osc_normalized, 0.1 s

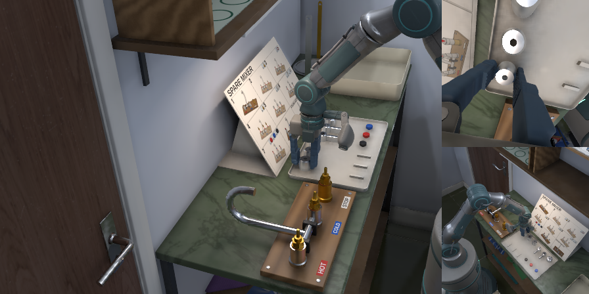R 538 124 28, -1 0 -100, -86 -51 1, 36. Base. Camera -363 1015 924, 70 -45 -55, -58 -81 -8

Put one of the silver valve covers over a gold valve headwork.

[-0.009, 0.015, 0.091, 0.000, 0.000, 0.000, 1.00, 0.000, 0.000, 0.000]
